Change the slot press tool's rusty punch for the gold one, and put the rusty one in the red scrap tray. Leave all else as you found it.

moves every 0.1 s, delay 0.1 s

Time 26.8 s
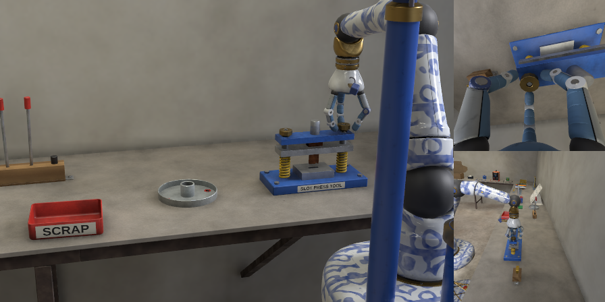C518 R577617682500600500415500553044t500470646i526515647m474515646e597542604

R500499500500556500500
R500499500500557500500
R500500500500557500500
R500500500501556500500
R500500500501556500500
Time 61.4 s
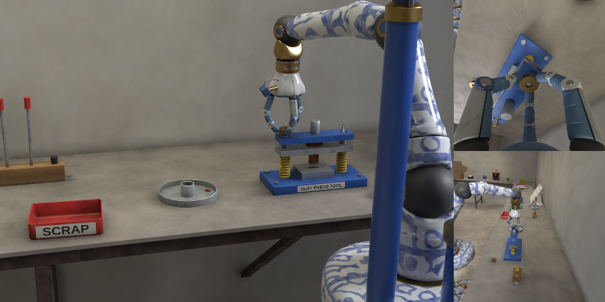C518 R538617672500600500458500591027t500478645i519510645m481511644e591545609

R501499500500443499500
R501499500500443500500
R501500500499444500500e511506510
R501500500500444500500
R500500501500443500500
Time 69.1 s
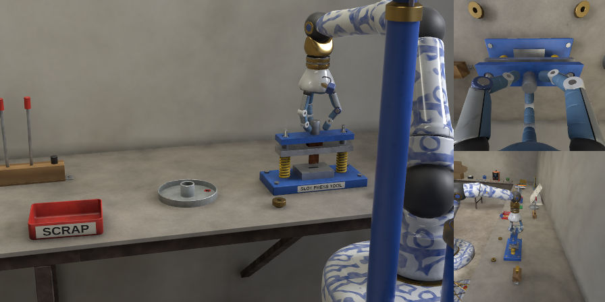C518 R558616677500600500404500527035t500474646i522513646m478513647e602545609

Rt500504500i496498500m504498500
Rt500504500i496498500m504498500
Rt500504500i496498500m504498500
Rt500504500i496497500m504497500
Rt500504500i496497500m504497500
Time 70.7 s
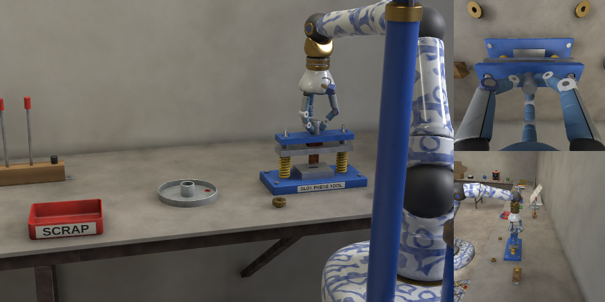C518 R558616677500600500404500527017t500483645i515509646m486509646e602545609

R500493499
R500487499
R500477499
R500469499
R500463499
R501466498
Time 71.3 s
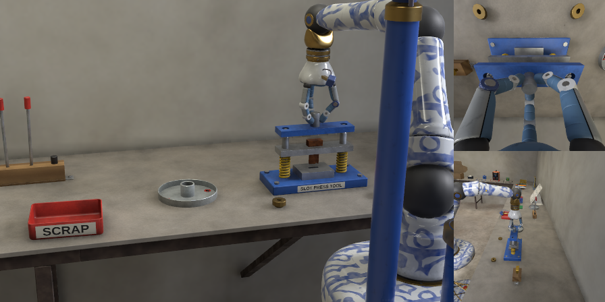C518 R558609677500600500404500527017t500483645i514509646m486509646e602544608

R502479493
R503492487
R505505480
R507515474
R508524470
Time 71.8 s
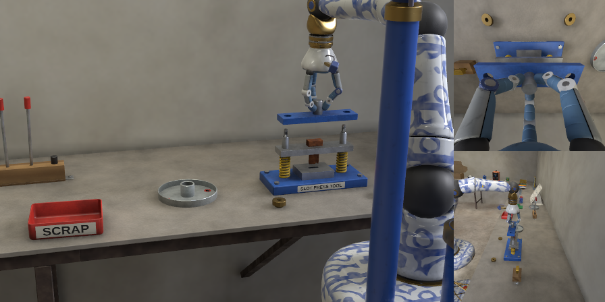C518 R559603672500600500404500527017t500483645i514509646m486509646e602541602

R508531469
R508535469
R507535471
R507536473
R506537476
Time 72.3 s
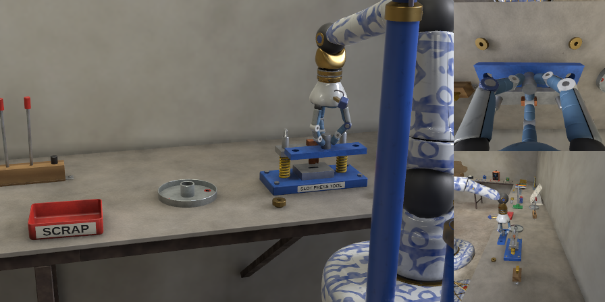C518 R563622656500600500404500527017t500483645i514509646m486509646e601535588

R505536480
R504533485
R503526491
R501518496
R500511498
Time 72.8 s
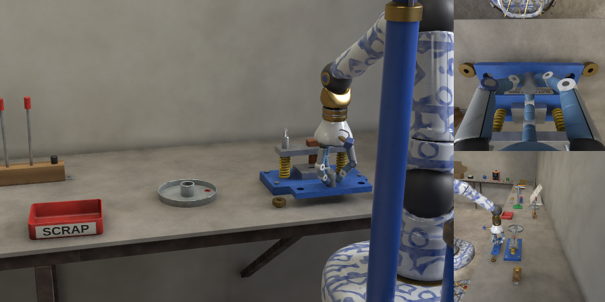C518 R565642647500600500404500527017t500483645i514509646m486509646e601535588

R500508499t500524486i470482477m530482476
R501503500t500509496i488493494m512493494e504502504
Rt500499500i500500501m500500501
Rt500499500i501501500m499500500
Rt500498499i501501499m499501499
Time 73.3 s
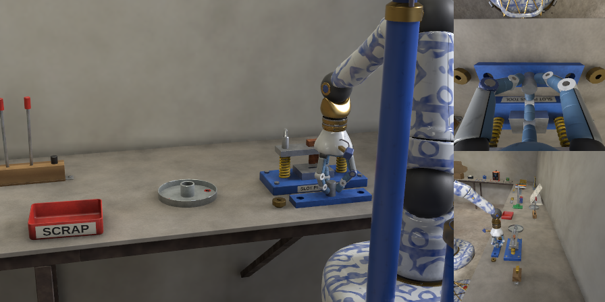C518 R565647647500600500404500527020t500482646i516509646m485509647e602536592

Rt500498499i501501499m499501499
Rt500495500i505503500m494503500
Rt500492501i508504500m492504500
Rt500494501i506503500
Rt500497501m496502500
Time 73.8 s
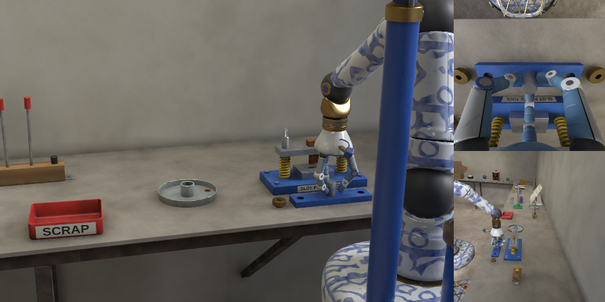C518 R566647647500600500404500527032t500476645i521512646m480512646e602536592

hold
hold
hold
R500500500t500499500
R500501500
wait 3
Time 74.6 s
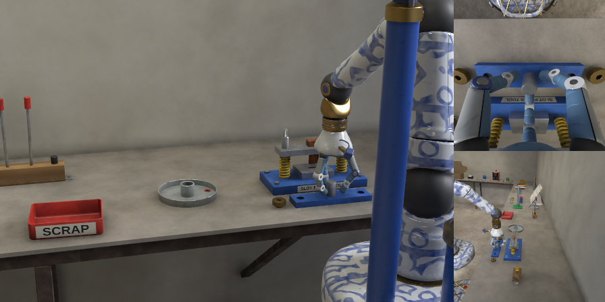C518 R566647647500600500404500527040t500472646i524514646m476514646e602537592

R500493500
R500485500
R499473503500497500500
R498463508500492500500t500497500i503502500m497501500
R496457520500486500500
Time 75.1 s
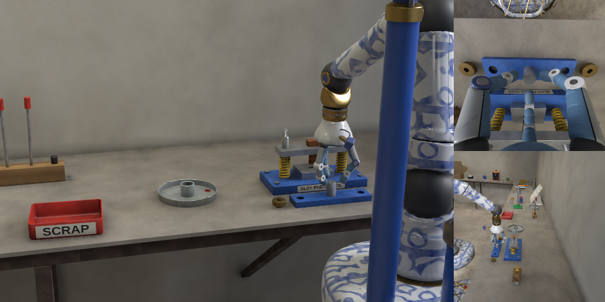C518 R565639648500600500403500524040t500472646i524514646m476514646e602535588

R493455532500481500500
R490459541500478500500
R489465546500477500500
R490476545500481500500
R491485541500485500500
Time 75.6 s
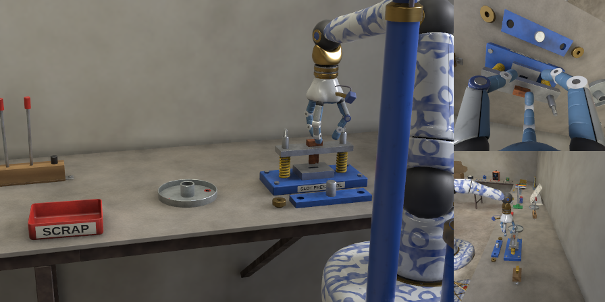C518 R561617666500600500401500488046t500469646i527516646m473515646e604538597

R493495528501490500500
R496503516501495500500
R498504507501498500500
hold
hold
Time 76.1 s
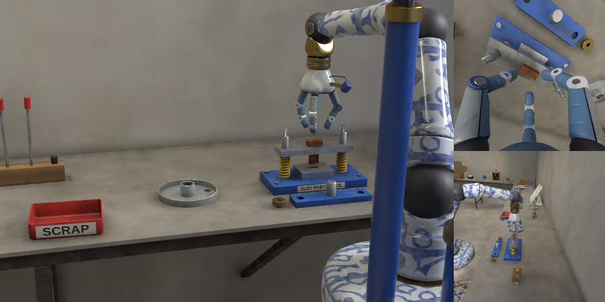C518 R558616677500600500403500476046t500469646i527516646m473515646e604545610

hold
R500502500t500501500i499499500m501500500
R500505499t500506498i493496498m508496498
R500511499t500501500i499499500m502499500
R501515500t500507498i492495497m508495497
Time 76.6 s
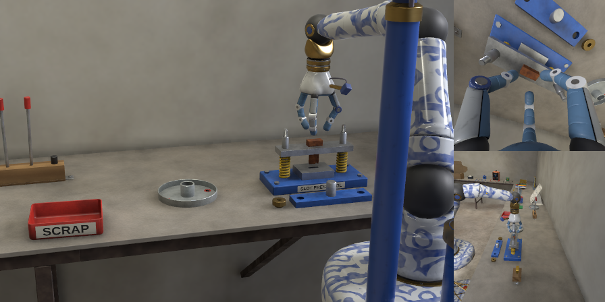C518 R558618677500600500403500475039t500472646i524514645m477514646e604545610

R500517500t500498501i502501501m497502501
R500516500e504504506
R500512500
R501507500t500501501i500500501m501499501
R500503499t500504500i497498500m503498500
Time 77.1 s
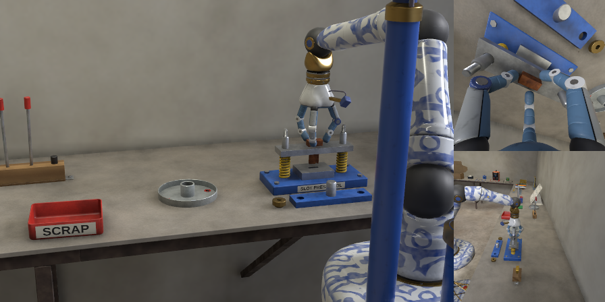C518 R558626677500600500403500476042t500471646i525514646m475515646e605546612

R500501500t500505500m504498500
Rt500505500i496498500m504498500
Rt500502500i497498500m504498500
Rt500499500i497498500m504498500
Ri496498500m504497500
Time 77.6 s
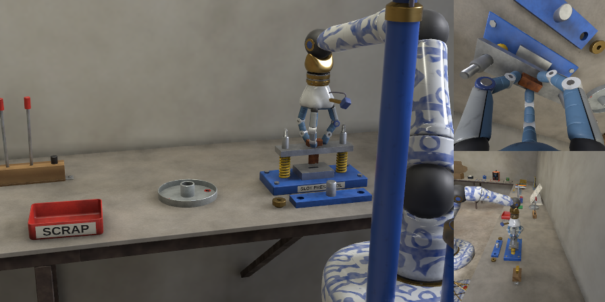C518 R558626677500600500403500476031t500475647i520512646m480512646e605547612

Rm504498500
Ri496498500m504497500
Ri496498500m504498500
Rm500500499
Rt500503499i498499499m503498498
Rt500508497i492496496m509495495
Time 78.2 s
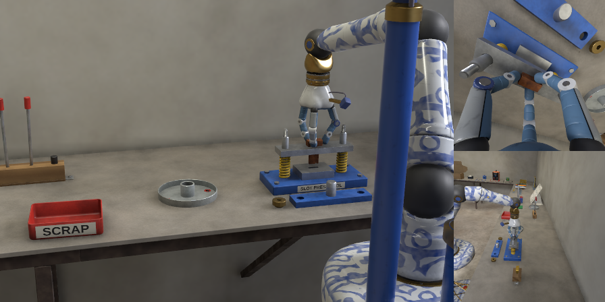C518 R558626677500600500403500476026t500474647i516509647m484509647e605547612

Rt500509497i490494495m512493495
Rt500510497i488493494m513493494
Rt500510496i488493493m514493493
R500493499
R500485499i488495494
R500471500t500508497
R500458500
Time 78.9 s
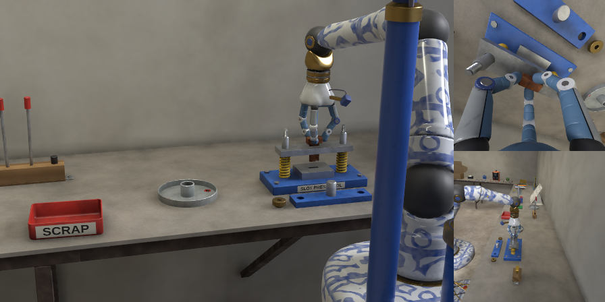C518 R558623677500600500403500476020t500478646i514507645m485507646e605546611

R499450499t500509497i486495493m516493492
R497449498500502501500t500511495i484494491m518492490
R487456494500505502500t500512495i482493490m519491489
R474466487500508504500
R461479481500510505500i482494490
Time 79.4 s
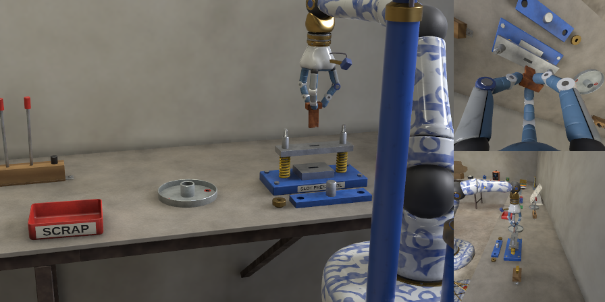C518 R556599676498600501402498479019t500479645i514507645m486508646e602544607

R452488476501512506500m520491488
R447495473501514508500
R446500472500515509500
R446504473499516509500
R446507474499516509500
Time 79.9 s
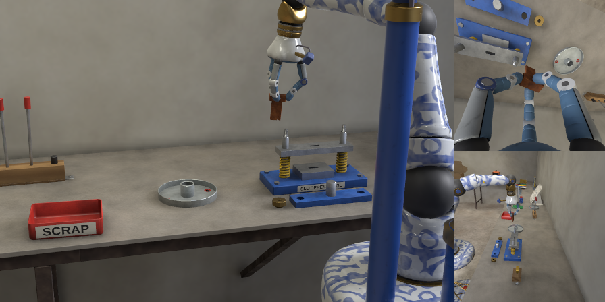C518 R531593663487599504401487502019t500479645i514507645m486508646e595541602

R447508474499517510500e490499495
R447509473498517511500
R448511474497517511500
R447512473497517512500t500510495i481495490
R447513473496517512500
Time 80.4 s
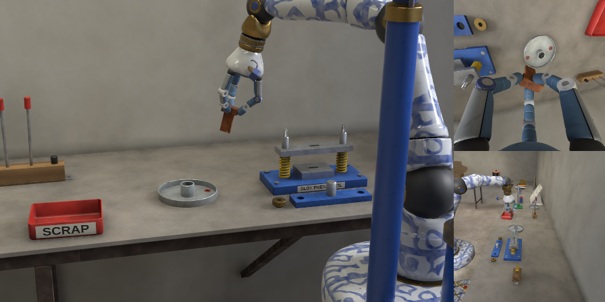C518 R502598649472596507410471533019t500479645i514507645m486508646e587541600

R448514474495517512500
R448515475495517512500
R448516474495517512500
R448516474494516512500t500510496m521492488
R448516474494515512500
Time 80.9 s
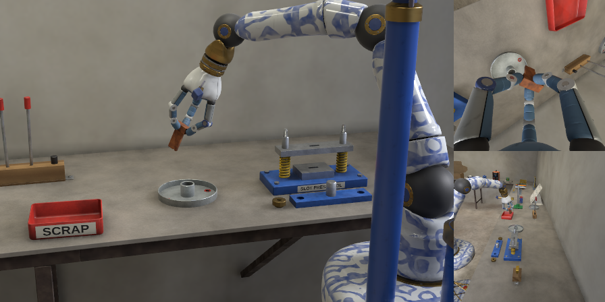C518 R473606634456589510432459561019t500479645i514508645m486508646e577543599

R448517475494515512500
R448518474493515512500
R448519474493514512500
R448520474493512511500
R449521475494511511500
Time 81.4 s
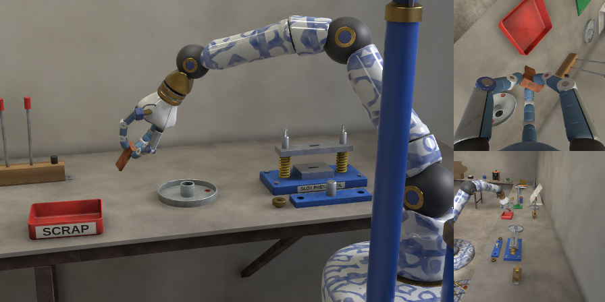C518 R445615620442580513460458582019t500479645i514508645m486508646e560549596

R450521476494510510500
R455520478494509509500
R462519481495507508500
R474515487497505506500t500509496i480495490m522492487
R485511493
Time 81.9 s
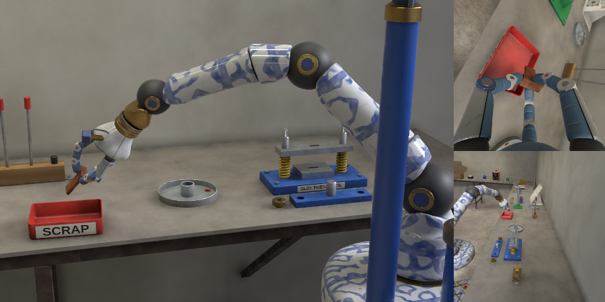C518 R420626608433573515482464591019t500479645i514508645m486508646e541561589

R494506498500501502500
hold
hold
R500499501
hold
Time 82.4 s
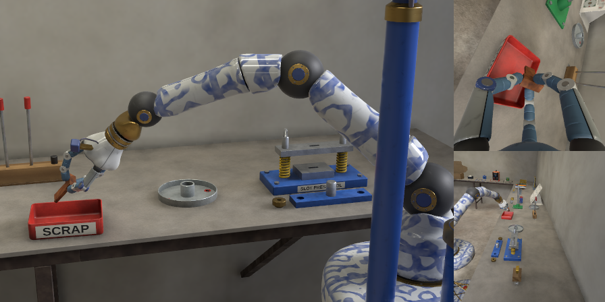C518 R416629606431571516485465592019t500479645i514508646m486508646e538564587

Rt500508497m522493487
R501502499
R502507498
R502514498
R501520499
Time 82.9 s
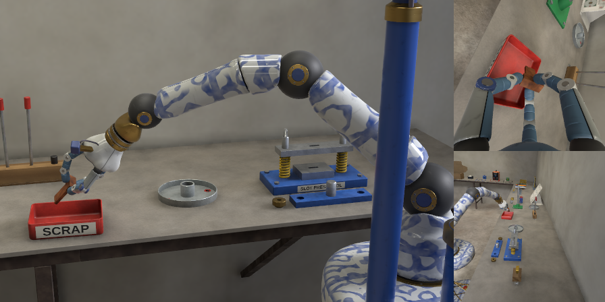C518 R416630605431571516485465592019t500479645i514508646m486508646e537564587

R501523500
R501522499
R501517500t500507497i479496489
R500511500t500505498i485495493m517494491
Rt500502499i494499498m506498497
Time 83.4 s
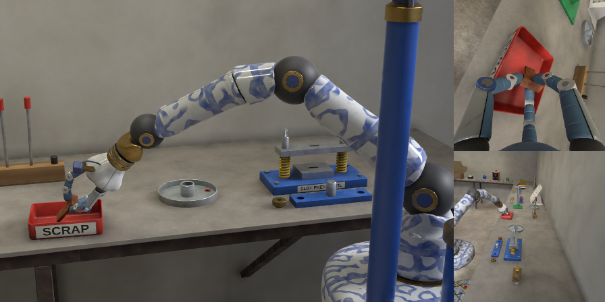C518 R416641605431571516485465592019t500479645i514508646m486508646e535566586

Rt500499500i501500500m500501500
Rt500499500i501501500m499501500
Rt500498500i501501500m499501500
Rt500498500i502501500m499501500
Rt500494500i506504499m495504499
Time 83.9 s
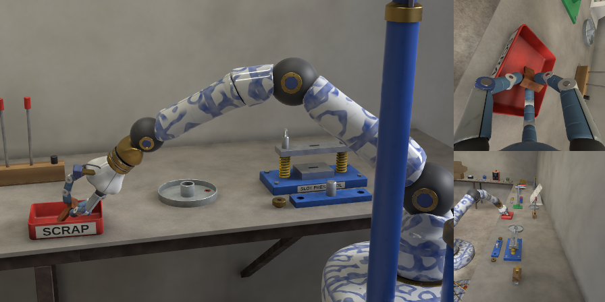C518 R416642605431571516485465592024t500478645i516509646m483509647e535567586

Rt500491501i510506500m489507499
Rm489507499
Rt500496501m493503501
Rt500500501m498501501
R501499500t500501500i501501500
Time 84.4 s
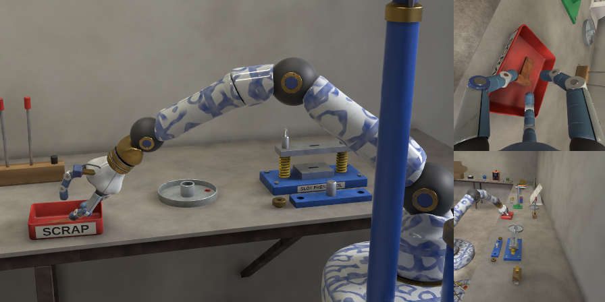C518 R416642605431570516485464592046t500468646i525515646m472516646e535567586

R503495500
R507488499i501500500e508491504
R514477498500499499500e516483504
R522468499501498498500e523475503
R533466504502497497500e532470506
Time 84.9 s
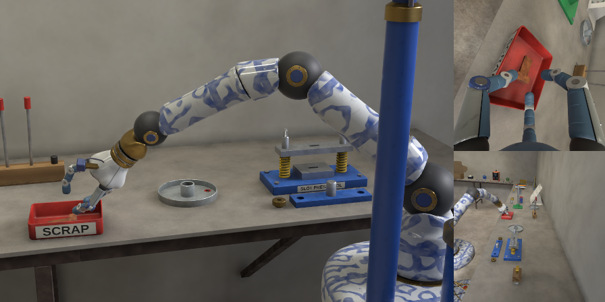C518 R419637605431571516485464592046t500469646i527515646m473516647e538563587

R544468512504495495500
R550473518504494494500
R552477520504493493500
R553482522505493493500
R554484524505492492500
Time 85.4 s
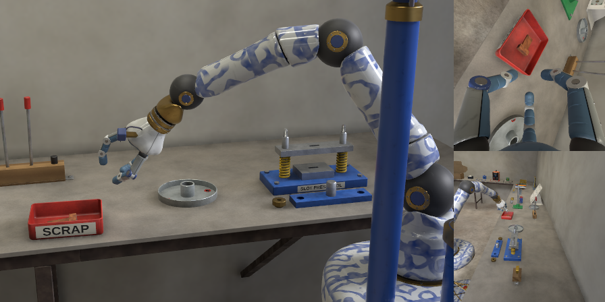C518 R442622611435575515474460588046t500469646i527515646m473516647e559547591

R554486525505492492500
R553488526504491492500
R554489526504491492500
R555490526504491491500
R554491526505490491500
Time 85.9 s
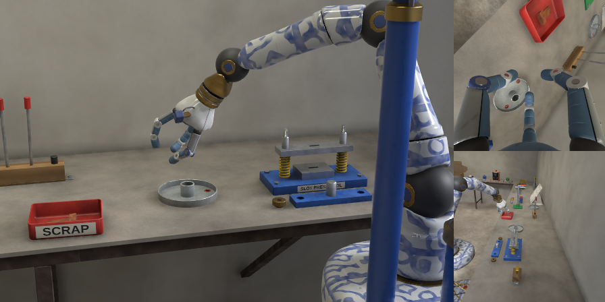C518 R471615625443581513456456578046t500469646i527515646m473516647e581539592

R554492527505489491500
R554493527504489492500e523495493
R554493527504489492500
R554494528504489491500
R554494528503489491500
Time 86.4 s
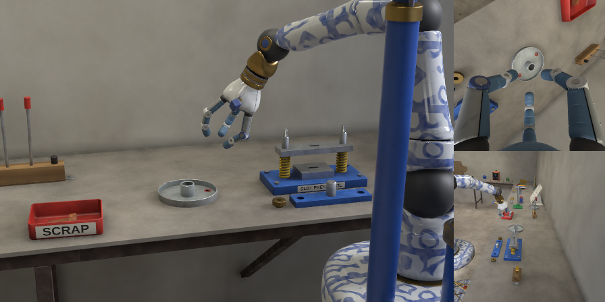C518 R500611639453587511436457564046t500469646i527515646m473516647e594535587

R554495528503489491500
R555496528503488492500
R554497528503488492500
R554497529503488491500
R555498529503488491500
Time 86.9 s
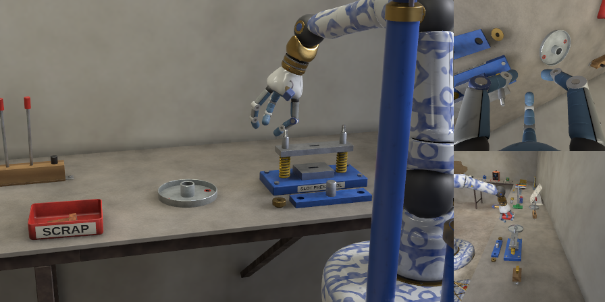C518 R528608653464593508419464546046t500469646i527515646m473516647e600534585

R554499529502488492500e517505515
R554500529502488492500e519507518
R555501530502489492500
R554502529501489493500
R554503528501489493500
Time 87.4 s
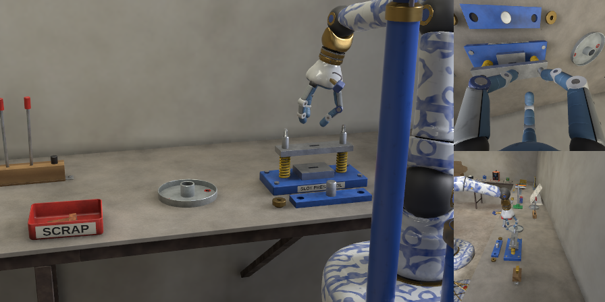C518 R557608669476597506406475525046t500469646i527515646m473516647e608537592

R554504529501489493500
R553504529501489493500
R553507529500489493500
R552508529500489493500
R552511529500490494500
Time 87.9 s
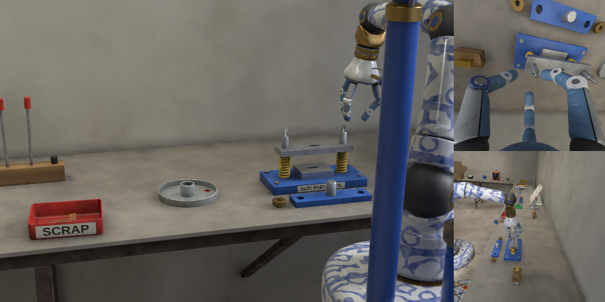C518 R586610684486599502401486505046t500469646i527515646m473516647e617544604

R552513528500491494500
R551517527500491494500
R548522526500491495500
R540527523500492495500e515525520
R530529517501494496500
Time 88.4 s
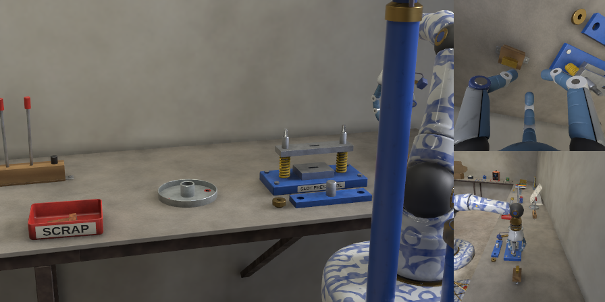C518 R613619698495600500401495487046t500469646i527515646m473516647e625556617

R518525510501496497500
R508517504500498498500
R502508501500499499500
R500502501
hold
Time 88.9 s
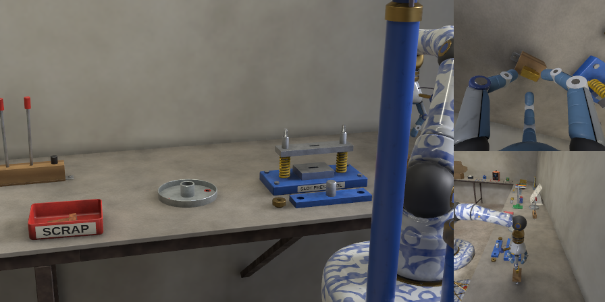C518 R622630703500600499402500480046t500469646i527515646m473516647e629562622

R499500500
Rt500501500i499500500m502499500
R499502500500499500500t500504499i495498499m505497498
R498504501t500501500i499500500m502499500
R497510501500498500500t500504499i495497498m506497498
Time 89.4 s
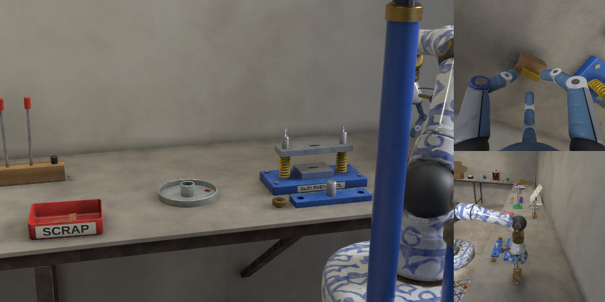C518 R622630703500600500402500480043t500471646i526515646m474515646e629562622

R498515501500497500500t500499501i501501501m499501501
R499517501500497500500
R500516500
R500512500t500499500
R500507500t500503500i498498500m502498500
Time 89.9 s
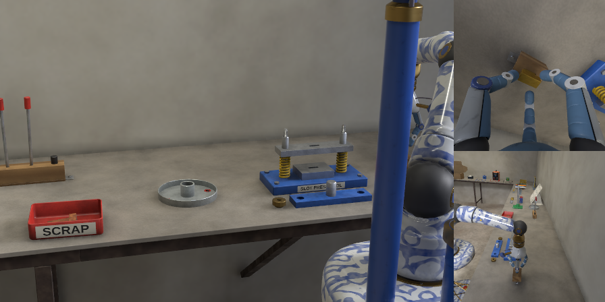C518 R621637704500600500403500476042t500471647i525515647m475515647e630564624

R500504500t500505500i495497500m504497500
Rt500505500m504497500
Rt500501500i495497500m505497500
Rt500499500i495497500m505497500
Ri495497500m505497500
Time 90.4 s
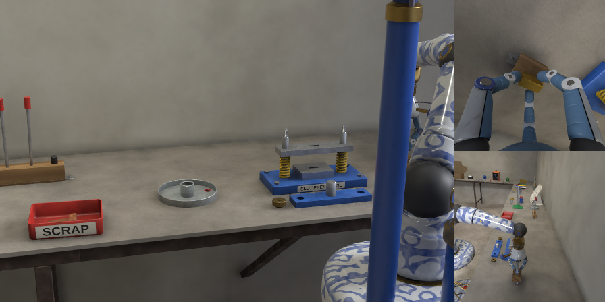C518 R621639704500600500403500476032t500475647i520512647m479512647e630564624

Ri495497500m505497500
Ri495497500m505497500
Ri495497500m505497500
Rt500505498i495497497m505498497
Rt500512496i488494493m512494493
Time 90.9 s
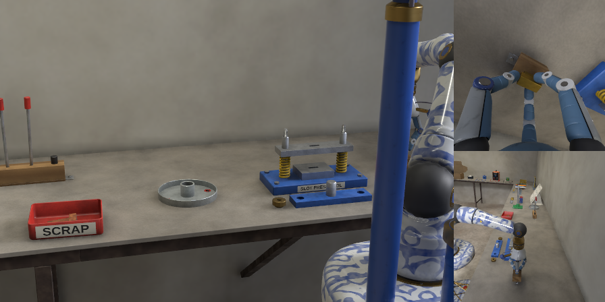C518 R621639704500600500403500476025t500473647i515508648m484508648e630564624

Rt500517493i482490488m518491488
Ri481490488m519490488
hold
Rt500512495i481492489
R500498500m518492490
R500493500
